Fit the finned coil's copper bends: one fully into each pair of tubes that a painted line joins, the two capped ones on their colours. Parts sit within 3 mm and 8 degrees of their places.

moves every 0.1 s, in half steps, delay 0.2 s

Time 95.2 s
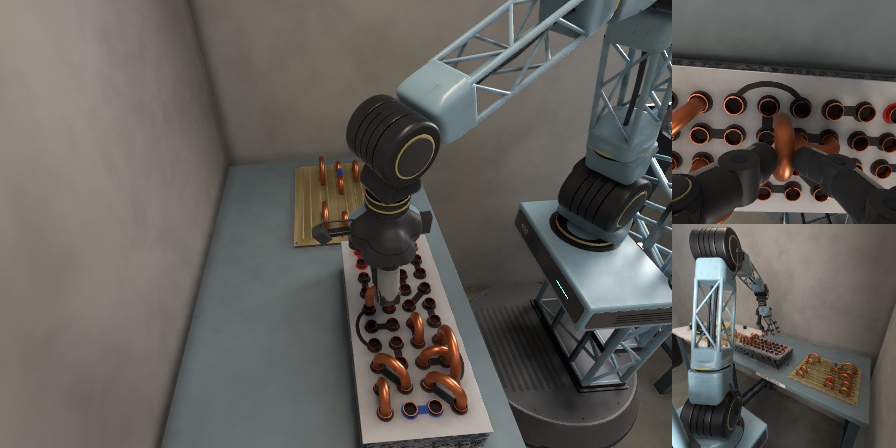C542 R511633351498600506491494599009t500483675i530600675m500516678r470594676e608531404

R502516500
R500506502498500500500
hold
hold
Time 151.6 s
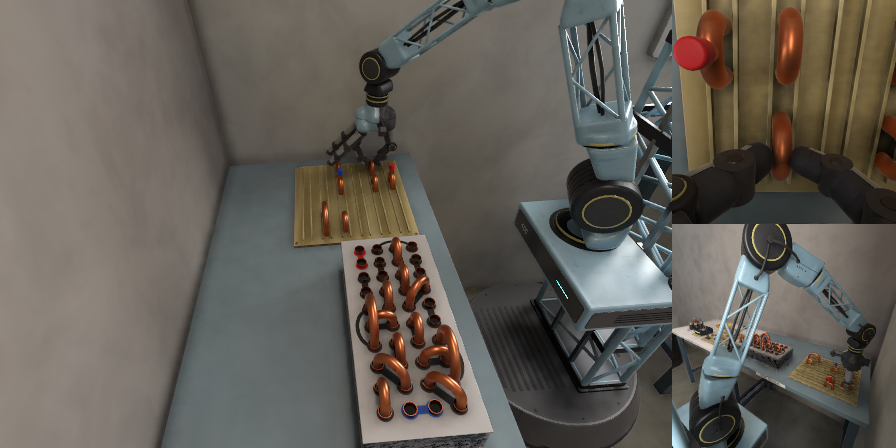C542 R518666503493600499401493492010t500481675i530621661m500514677r470620661e601533446

R500468496i500492506r500492506
R503442480i500492505r500492505
R505428458i500492505r500492505
R509430428i500493504r500492505
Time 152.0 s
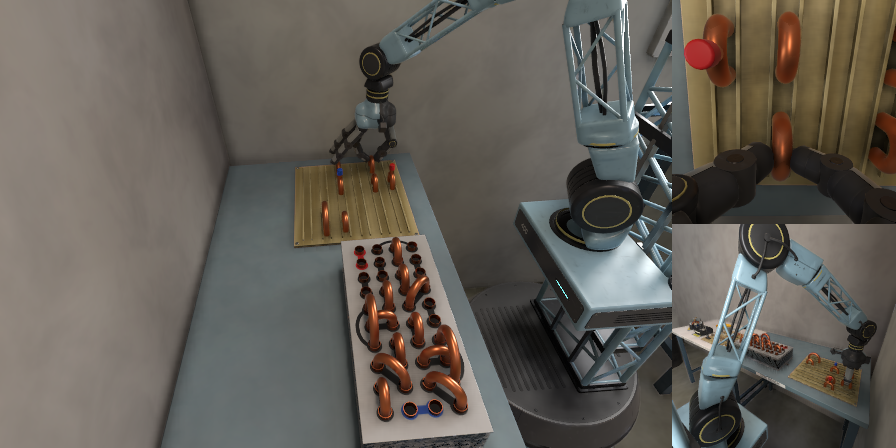C542 R518660501493600499401493492010t500481675i530610668m500514678r470610668e604531444

R512450405i500492504r500492505
R513470391500500498500r500492504
R514478387i500494503r500495502
R514484385i500494503r500497501
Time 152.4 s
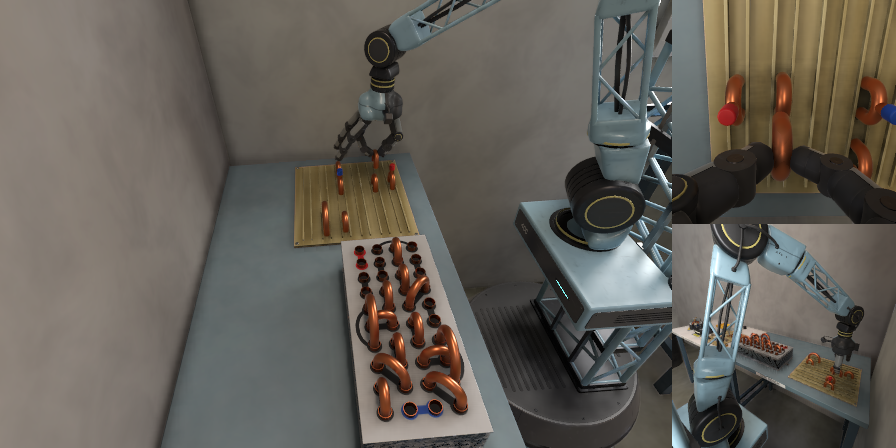C542 R521649484493600500401493492010t500481675i530601673m500514678r470601674e617527436

R514486385r500496501
R514486385
R514486387
R516484387
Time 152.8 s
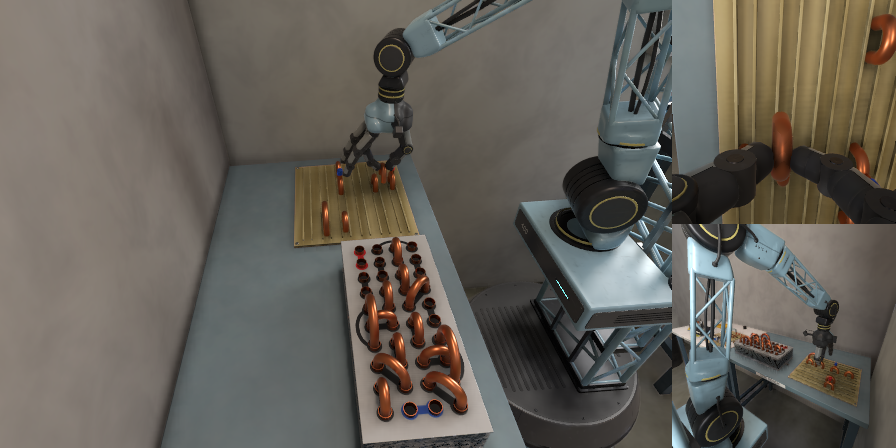C542 R523646463493600500401493492010t500481675i530596676m500514678r470596675e625525432

R514484385
R514484385
R514486385
R514486387
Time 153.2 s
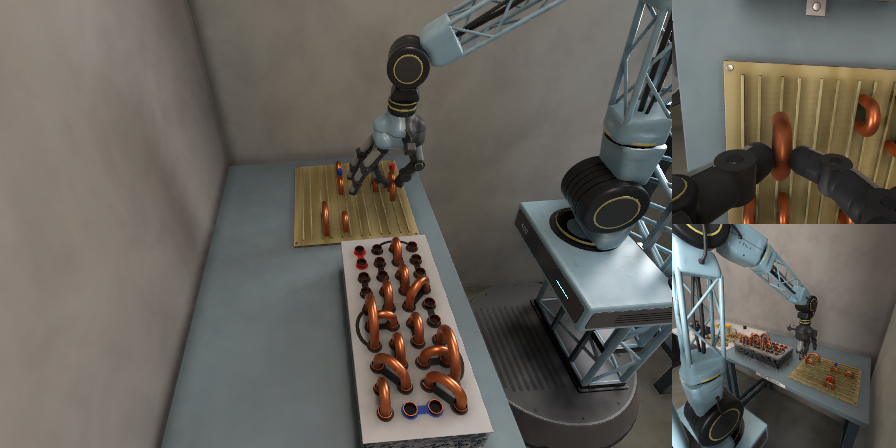C542 R527642437493600500401493492010t500481675i530595676m500514678r470594676e636524428

R514486387498500498500
R514484387
R514484387
R514484387
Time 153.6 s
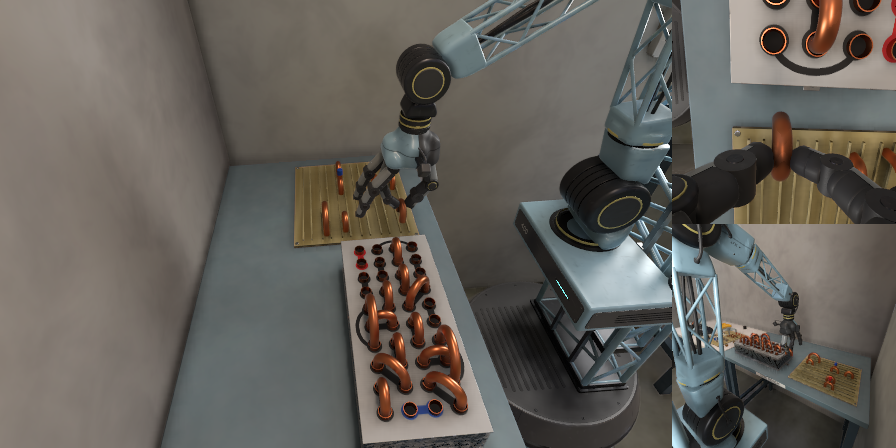C542 R530640413494600500400494493010t500481675i530595676m500514678r470594676e639523426

R513488389
R513498399
R512508417
R505516448
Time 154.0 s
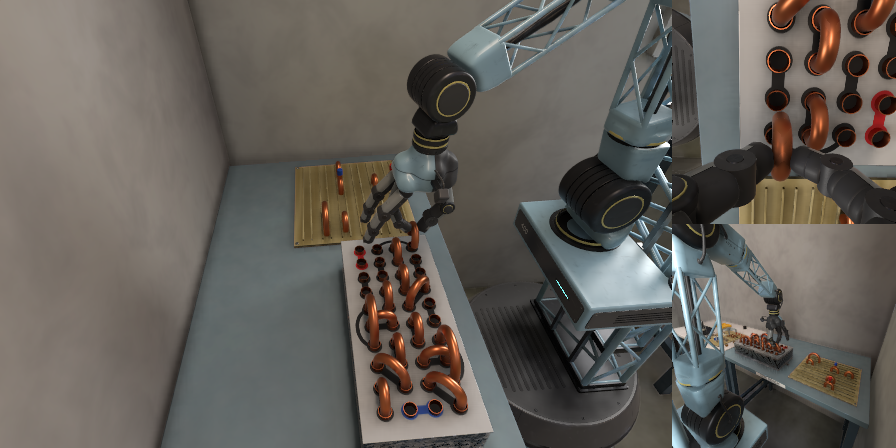C542 R532637393494600500400494493010t500481675i530595676m500514678r470594676e639523425

R501520478
R500516496
hold
hold
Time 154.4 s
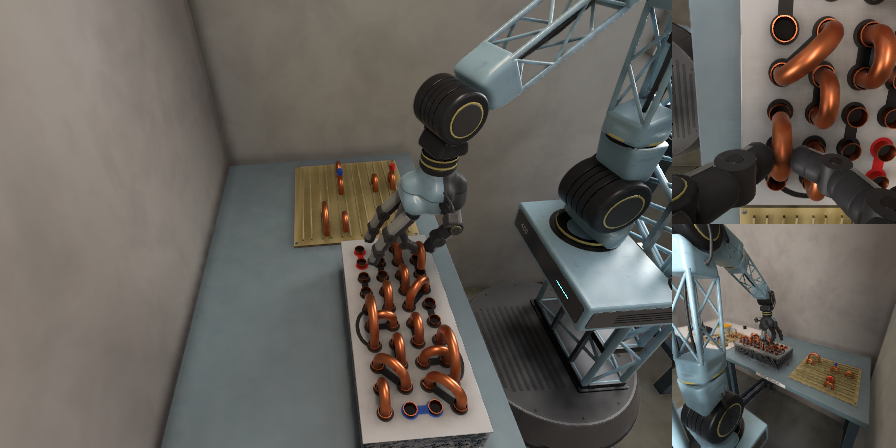C542 R534641384494600500400494493010t500481675i530595676m500514678r470594676e636524423

hold
R500502500t500519492i500501499m500472486r500502500
R500506500t500524489m500464480
R500510500t500525488i500500499m500464479r500501500
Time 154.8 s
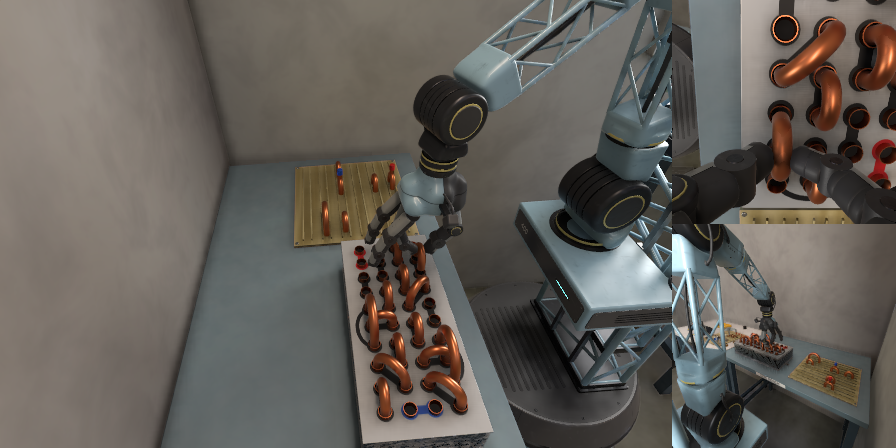C542 R534641384494600499400494493009t500481675i530595676m500514677r470595676e636524423

R500512502i500499500m500463479r500499500
R500510502
R502510500r500499500
R502510500
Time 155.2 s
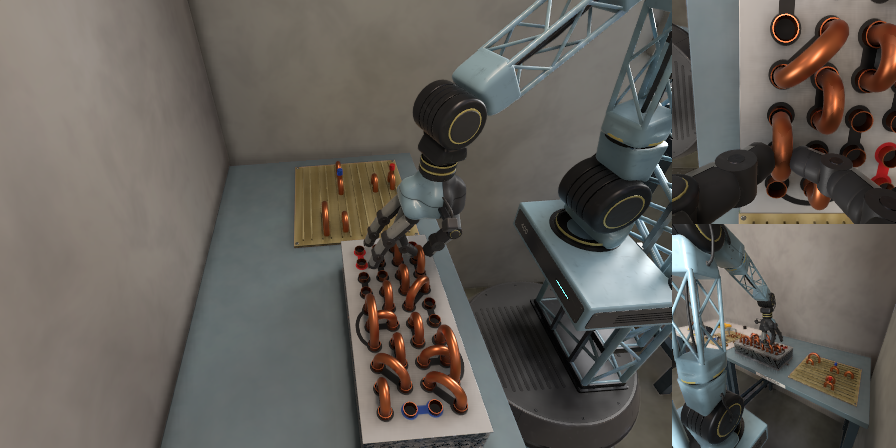C542 R533643384494600499400494492008t500482675i530595676m500513677r470595676e635524423

R500512500
R500514500
R500516500
R500514500
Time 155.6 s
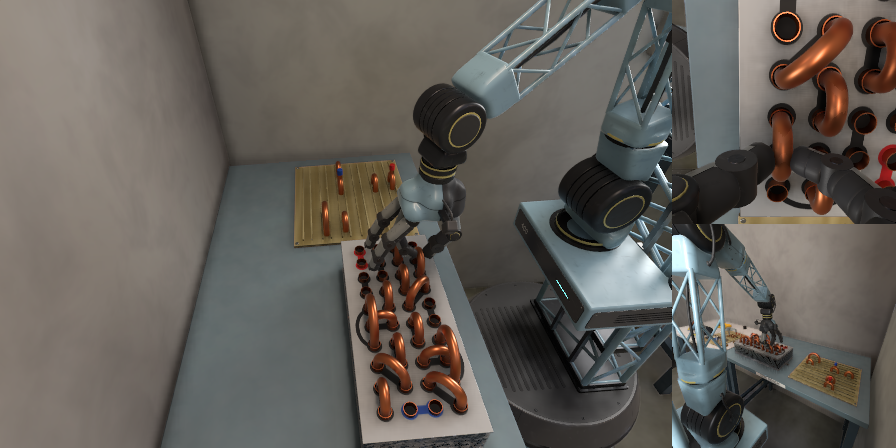C542 R534644384494600499400494493008t500482675i530595676m500514677r470595676e634524423

hold
R500508500
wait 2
R500504500t500512495m500480491
R500500500t500499500m500499500
Rm500501500
R500498500
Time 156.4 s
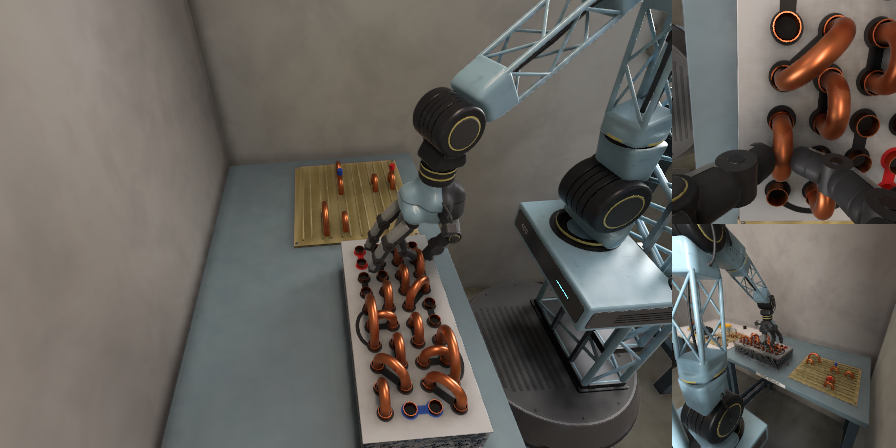C542 R534645384494600499400494493009t500482675i530595676m500514677r470595676e634524423

R500488500t500499500
R500474506i500502499m500500499r500502499
R498462526t500495500i500504498m500505500r500504498
R499462552t500491500i500516492m500510500r500516491
R499476582t500488501i500520489m500513501r500520489
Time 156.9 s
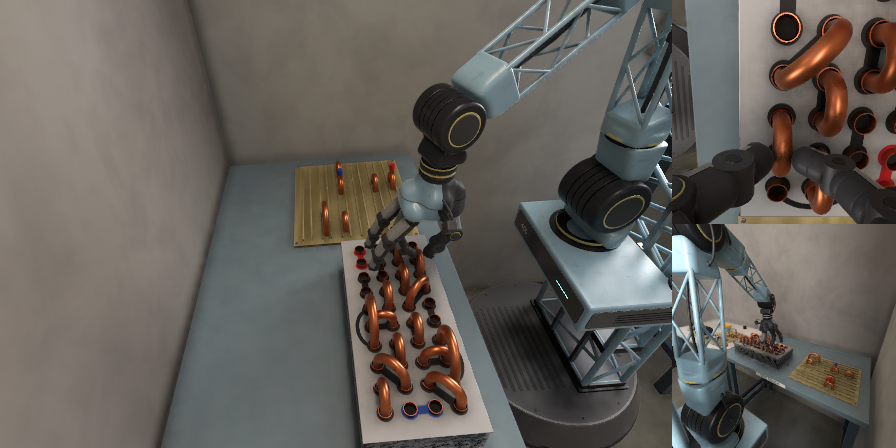C542 R534643384494600499400494492012t500480675i530595676m500516678r470595676e635524423

R499492602i500516490r500517490
R499502610i500514490m500506500r500513491
R499506610t500498500i500511492m500503500r500510492
R499506610t500499500r500509493
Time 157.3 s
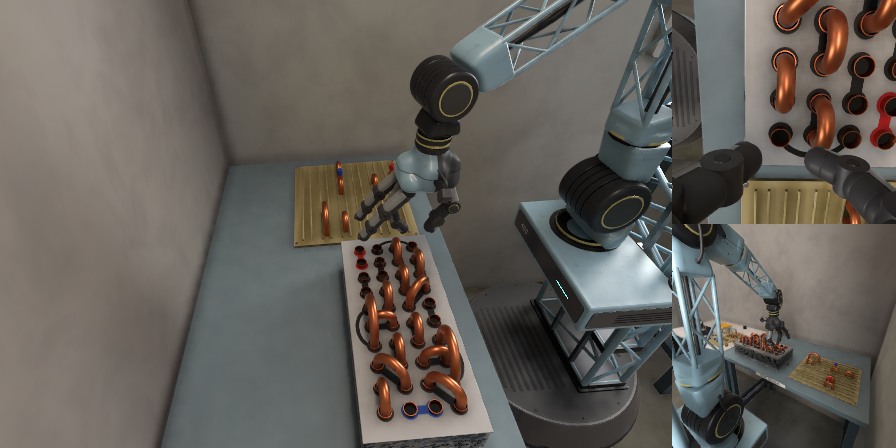C542 R533638399494600499400494492034t500470676i530613666m500527678r470613666e641523425

R501506610502498500500i500504497
R499506610i500501499
R499506610
R499506610
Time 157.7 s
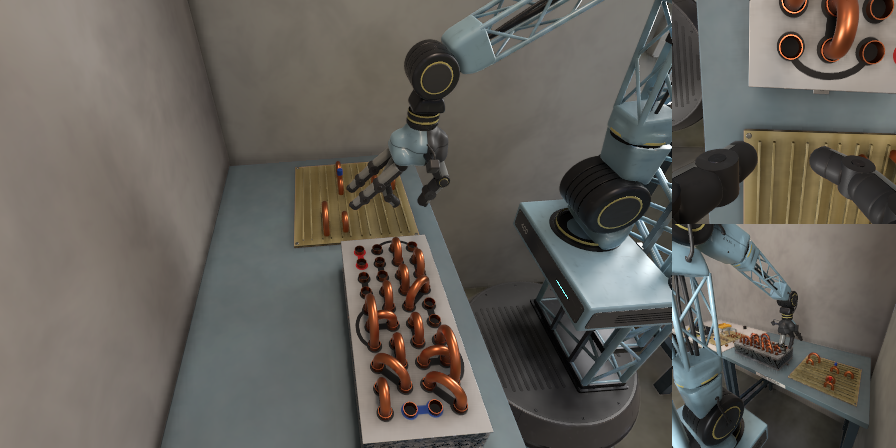C542 R533639422494600498401494492038t500468676i530623659m500530678r470624657e643523427

R499506608
R499506608
R499508610502500502500
R499508610
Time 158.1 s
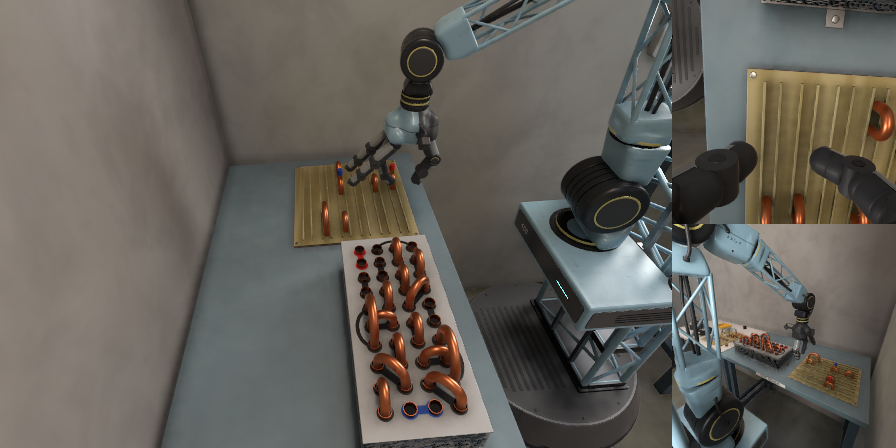C542 R533640444494600499401494491038t500468676i530624657m500530678r470625657e641523429

R499508610
R497514608
R499524602
R499538580
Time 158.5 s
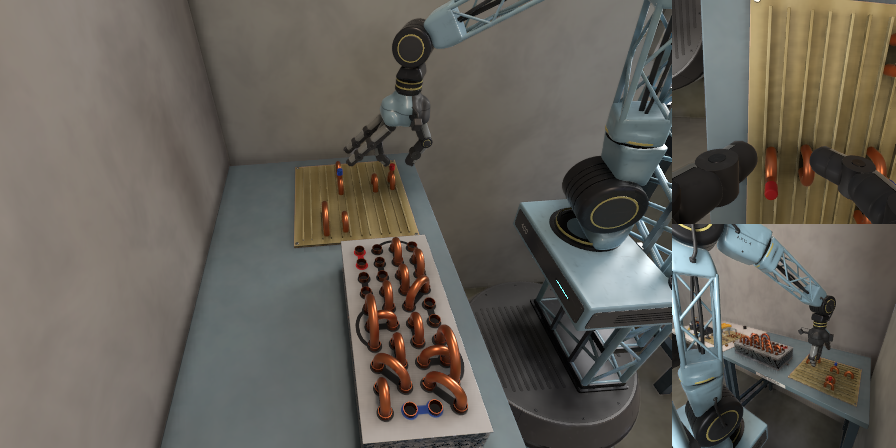C542 R532642467493600499401493491039t500468676i530624657m500530678r470625657e635524431

R500548554
R500544528
R501532510
R500514500
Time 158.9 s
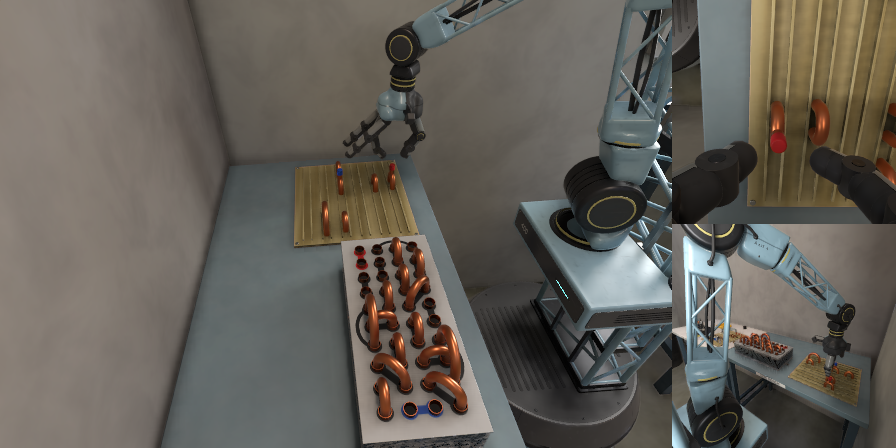C542 R532649484493600499401493491039t500468676i530624657m500530678r470625657e625525434

hold
hold
hold
R500522500t500502500m500498500
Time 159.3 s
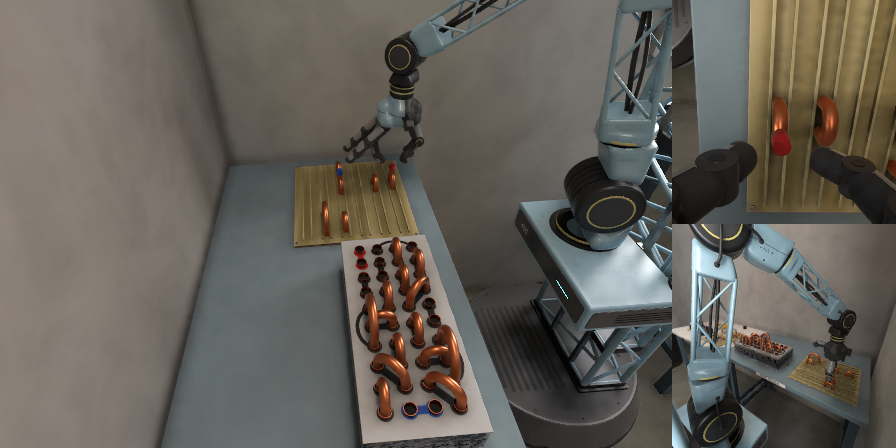C542 R532653485493600499401493491039t500468676i530624657m500530678r470625657e623525435

R500542498t500505500m500495500
R500554498
R500548498t500505500m500495500
R500538500t500505500m500495500
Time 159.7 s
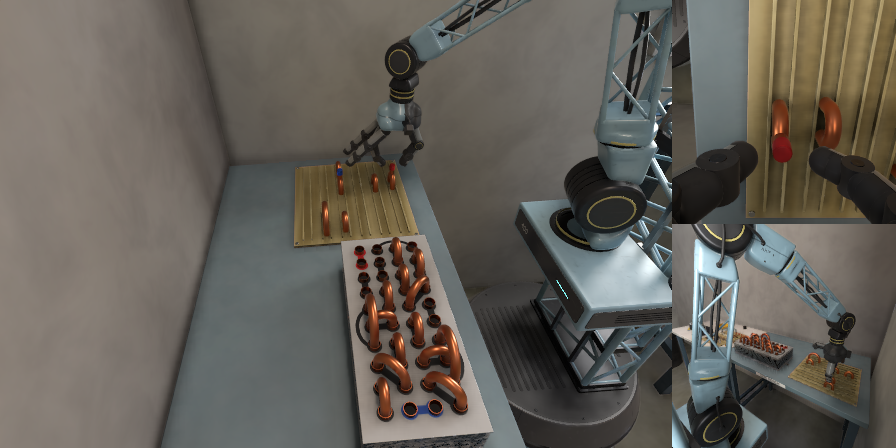C542 R532658485493600499401493491034t500470676i530624657m500527678r470625657e619526436

R500528500t500505500m500495500
Rt500505500m500495500
Rt500505500m500495500
R500500500t500505500m500495500
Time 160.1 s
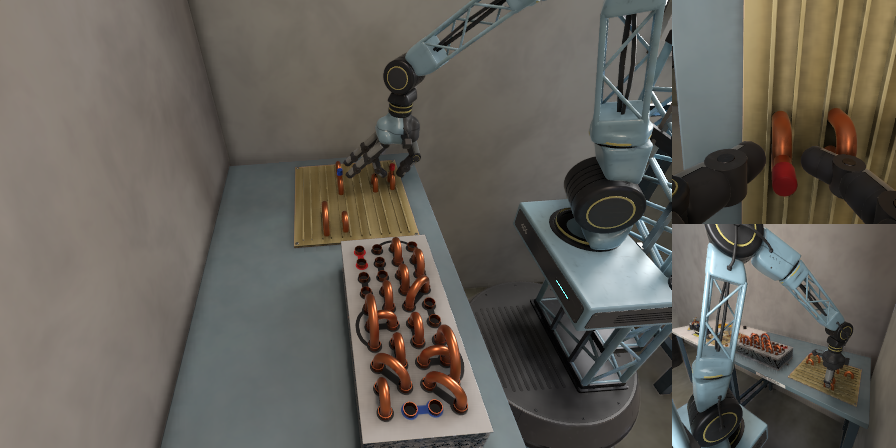C542 R532666485493600499401493491023t500476676i530624657m500522678r470625657e616527437

Rt500505500m500495500
Rt500505500m500495500
Rt500501500m500499500
Rt500504498i500498502m500492496r500499501
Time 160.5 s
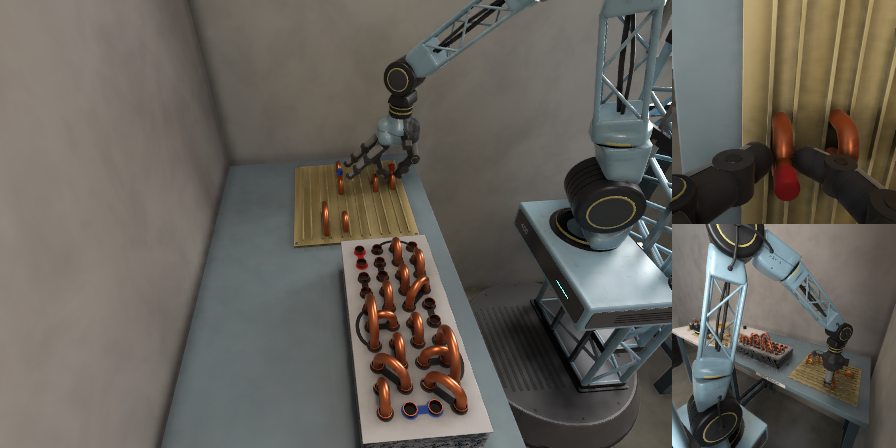C542 R532666485493600500401493491014t500480676i530624657m500517678r470625657e616527437

Rt500509496i500494505m500484493r500495505
Rt500513494i500493506m500479490r500491507
Ri500492506m500481492r500491507
R500496500t500513495i500492506m500481492r500492506
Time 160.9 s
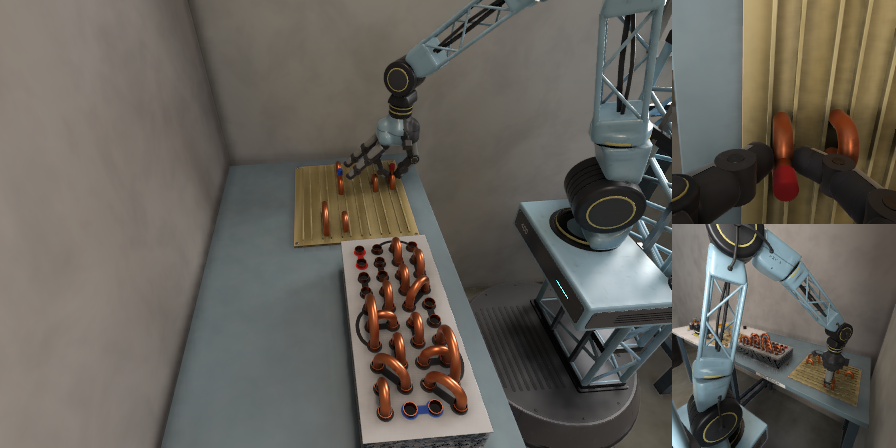C542 R532666485493600500401493491011t500481676i530623659m500515678r470624658e616527437

R500484500i500492506r500492506
R500466498i500492505r500492505
R495442482i500492505r500492505
R489426459i500492505r500492505
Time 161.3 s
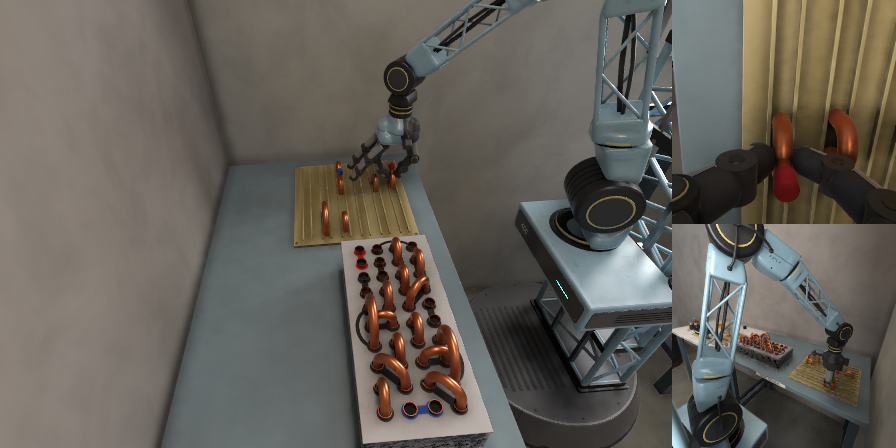C542 R532665485493600500401493491010t500482675i530613666m500515677r470613666e616527437

R479430428i500492505r500492505
R472448408i500492504r500492504
R467468394
R467478390498502498500
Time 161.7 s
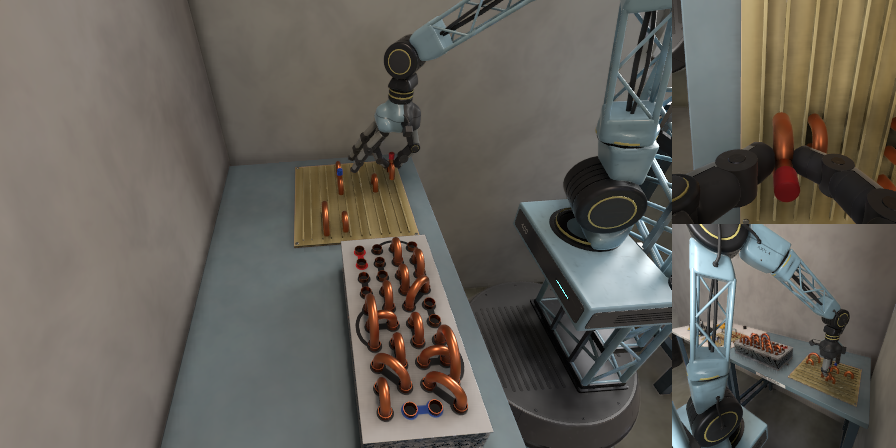C542 R530652477492600500401492491010t500482675i530604672m500515677r470604672e625525433

R467480390i500496502r500496501
R467482390
R467482390
R465482387498502500500
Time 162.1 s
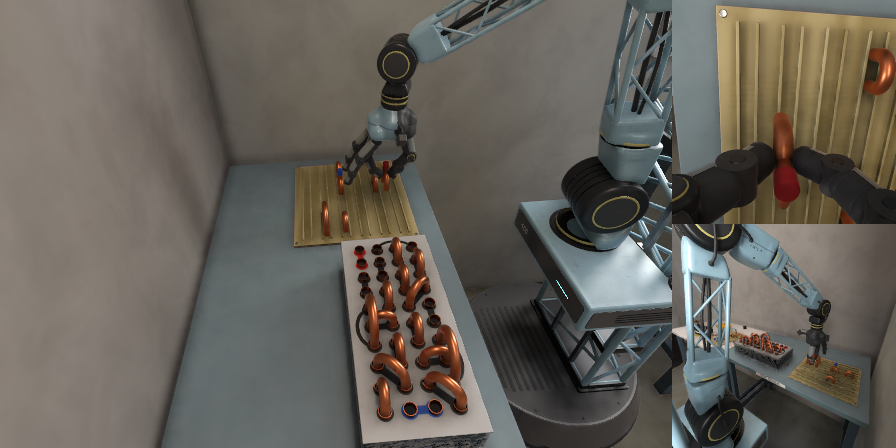C542 R522646452494600500401494492010t500482675i530597675m500515677r470596675e628524429

R465482387
R467482390
R467482390
R467482390498502500500
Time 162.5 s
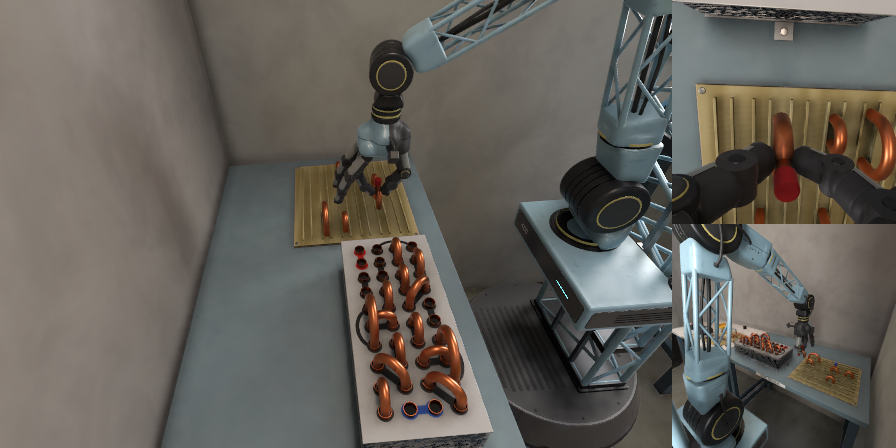C542 R516642432494600500400494493010t500482675i530595676m500515677r470594676e626525427

R467484390
R467486392
R471494400
R476504416
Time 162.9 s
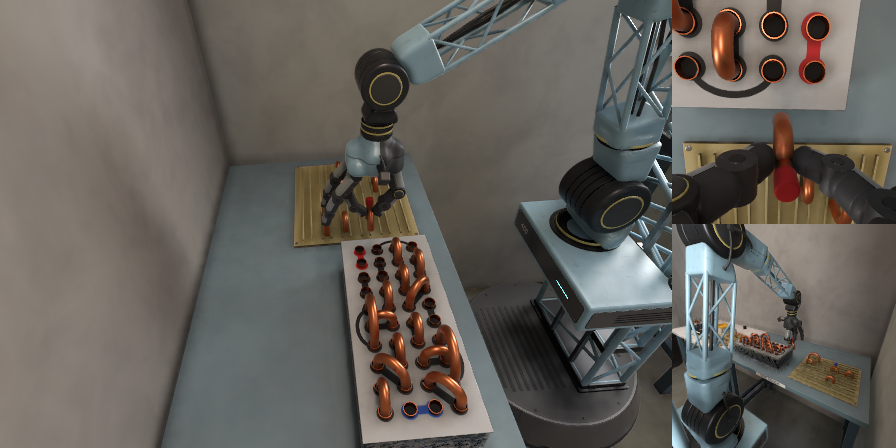C542 R510639409494600499400494494010t500482675i530595676m500515677r470594676e620526424

R485514449
R493520480
R498516498
hold
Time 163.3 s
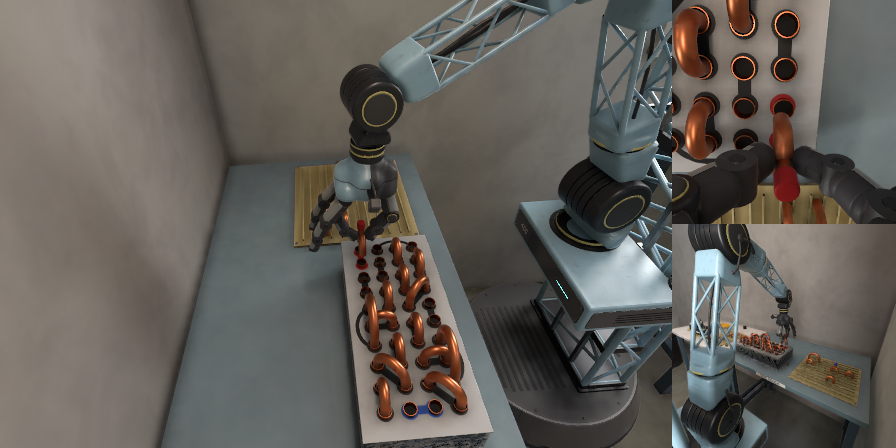C542 R505639392494600499400494494010t500482675i530595676m500515677r470594676e613527420

hold
hold
Rt500515494i500501499m500477490r500501500
R502502502500502502500t500523489m500466481r500502500
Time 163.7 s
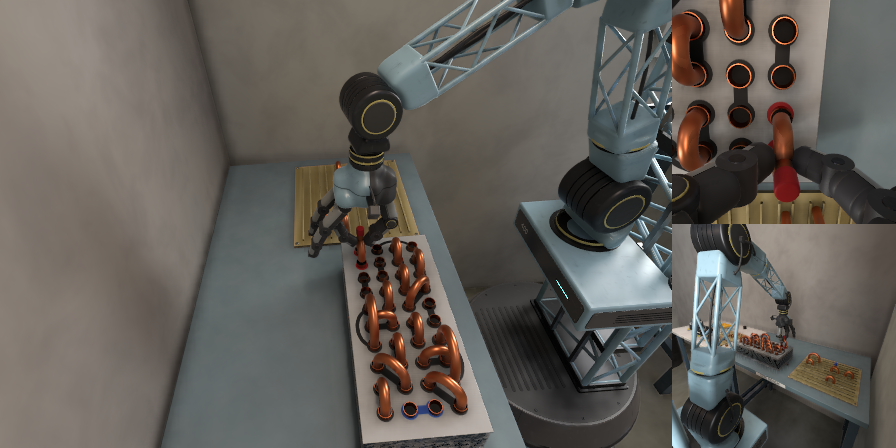C542 R505641391494600499400494494010t500482675i530595676m500515677r470594676e612528419

R502506502t500524488m500464479r500501500
R502508502502502502500t500524488m500463479
R500512502i500499500r500499500
R500512500
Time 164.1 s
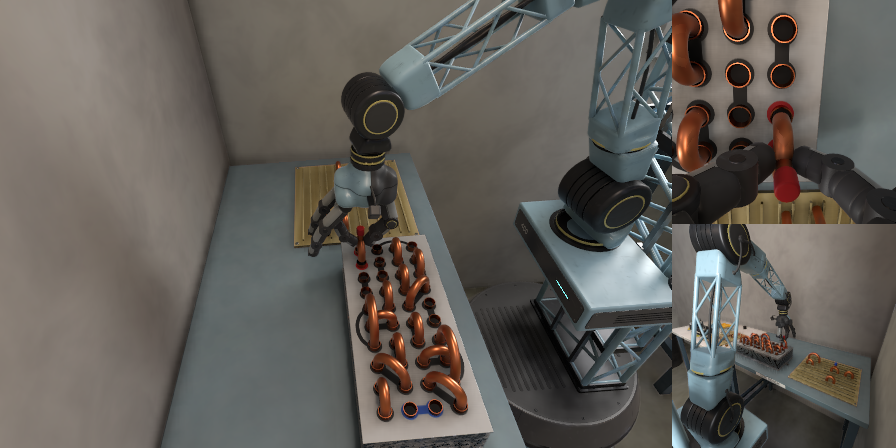C542 R505642392493600499400493495009t500483675i530596676m500514677r470596676e613528420

R500510500
R500510500
R502512500
R502516500
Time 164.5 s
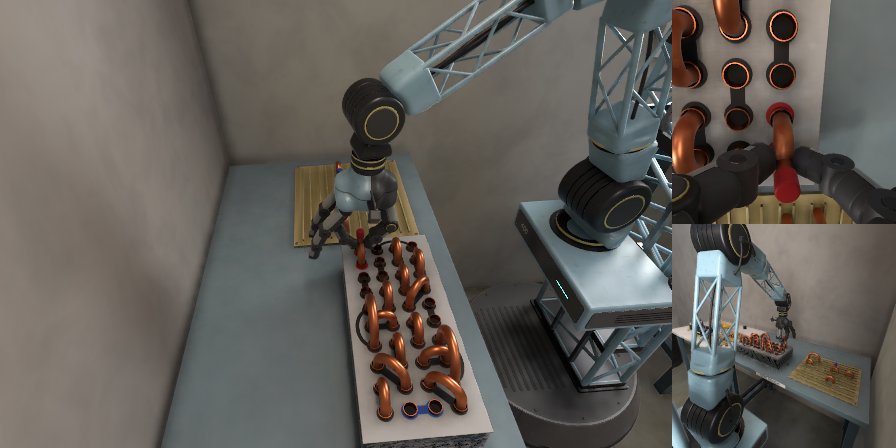C542 R505644392492600500400492496008t500483675i530594676m500515677r470595676e612528419

R502518502
hold
hold
hold
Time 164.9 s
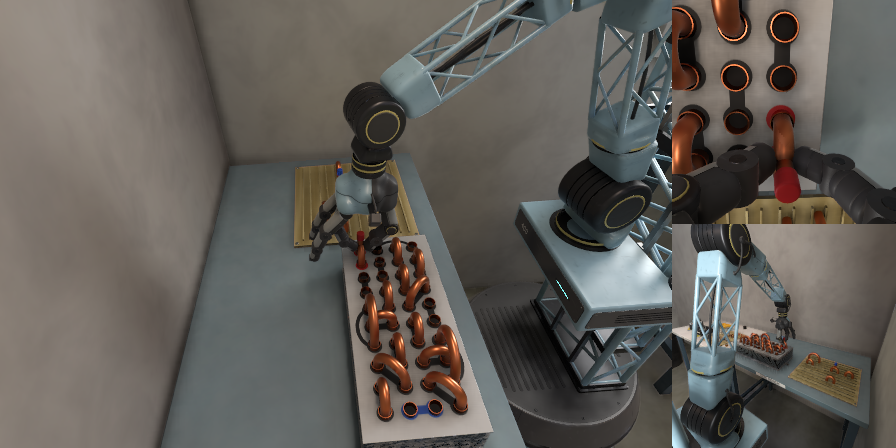C542 R505646392492600499400492496008t500483675i530594676m500515677r470595676e612528419

R500504502t500512495m500480491
R500500502t500499500m500499500
R502498502m500501500
R502498502
R500488502t500500499
R500472502t500499500i500502499m500500499r500502499
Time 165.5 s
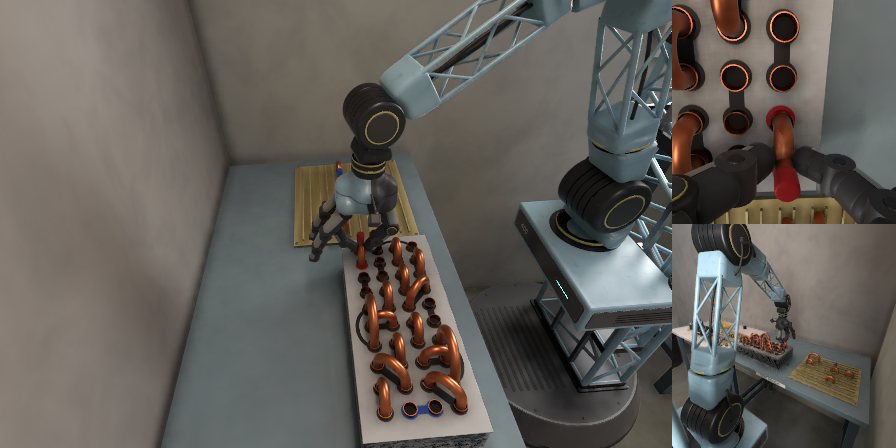C542 R505645392492600500400492496012t500481675i530594676m500516678r470595676e612528419

R498444504t500495500i500504498m500504500r500504498
R495428512t500490501i500516491m500509500r500515492
R485438537t500488501i500520489m500510501r500517491
R476462565t500493501i500517490m500507501r500521487
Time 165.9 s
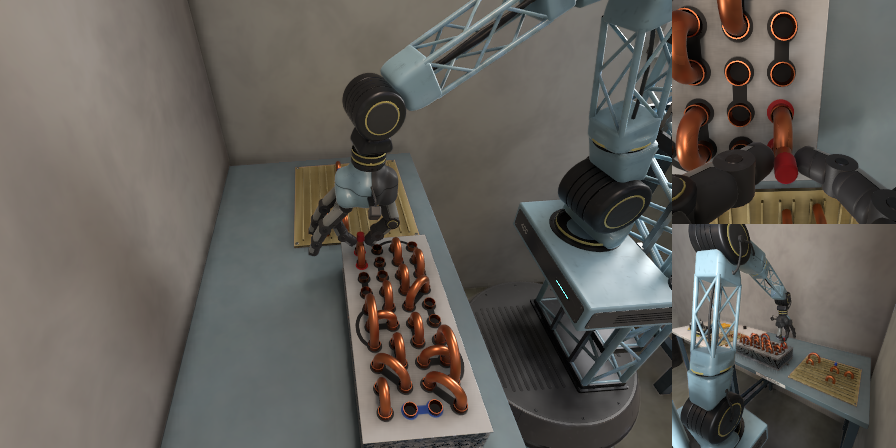C542 R505638392492600500400492496017t500479675i530597675m500519678r470597675e615527420

R466492586500498500500i500515490m500503500r500516489
R462512594i500510492m500501500r500511491
R461526598500498500500i500508494r500506495
R461530598i500505496
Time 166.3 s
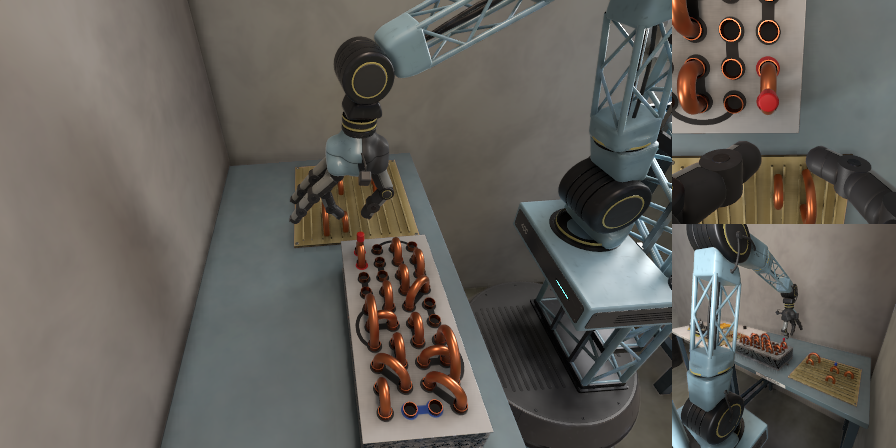C542 R500632406492600499400492495033t500471676i530618662m500527678r470620661e613527423

R461532598500498500500r500504496
R461534598r500502498e453516511
R464540592502498500500
R468546584r500503497
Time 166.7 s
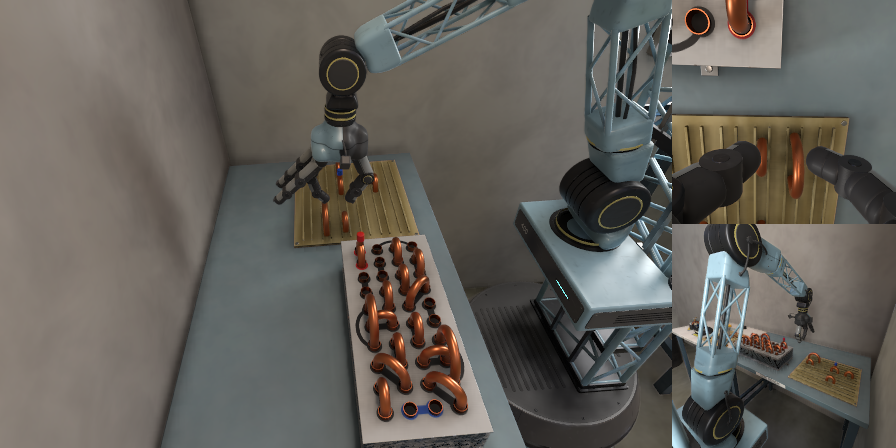C542 R492637423493600499400493494033t500471676i530625657m500527678r470623658e607529425

R476554567
R483556545500500500500
R491546519
R498532506
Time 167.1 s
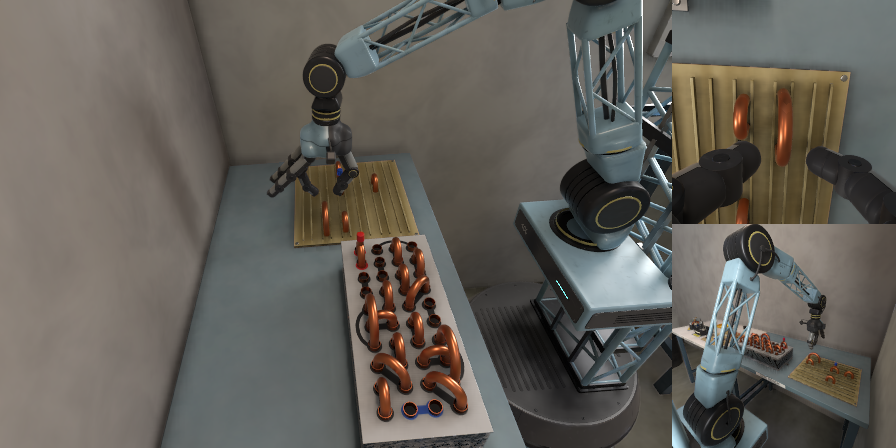C542 R486646440493600499401493493033t500471676i530625657m500527678r470622659e597533428

R500516500
hold
hold
hold
